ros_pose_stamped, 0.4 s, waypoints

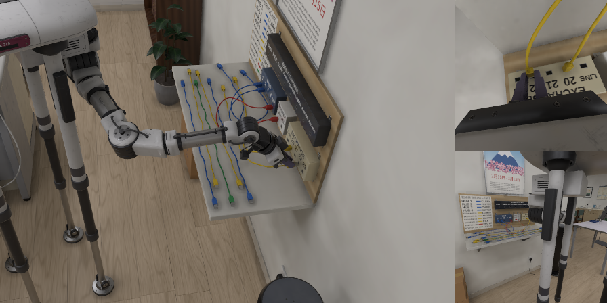R 659 -617 920, 66 -26 -70, 38 92 1, 14. Base. Camera -211 -1331 1988, 47 55 -69, 81 -58 8
pose: {position: {x: 0.6594, y: -0.6174, z: 0.9205}, orientation: {x: 0.181, y: 0.905, z: -0.070, w: 0.378}}
gripper: {position: 0.0138}
base: {forward: 0.0000, left: 0.0000, turn_left: 0.000}

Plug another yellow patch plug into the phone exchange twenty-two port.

pose: {position: {x: 0.6685, y: -0.6205, z: 0.9203}, orientation: {x: 0.183, y: 0.905, z: -0.072, w: 0.378}}
gripper: {position: 0.0000}
